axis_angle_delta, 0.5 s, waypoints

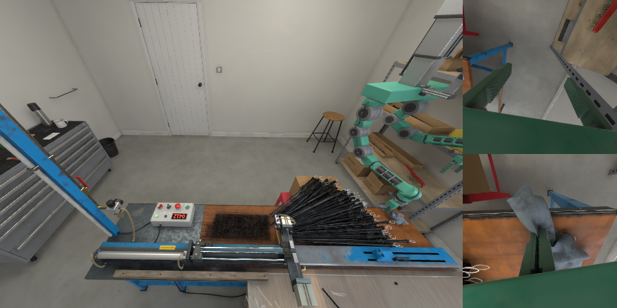R 505 -242 718, 1 -1 -100, 4 100 -1, 2. L 440 236 973, 0 0 -100, 20 98 0, 104. Base. Camera 805 -1527 1782, -74 20 -64, 25 97 1

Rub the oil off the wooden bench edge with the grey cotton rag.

right position: 1.3 8.3 -0.9; rotation: 0.52 0.82 0.25 0.7; gripper: 0.0
left position: -0.1 0.3 0.0; rotation: 0.99 0.12 0.04 0.1
base: 0.0 0.0 0.0
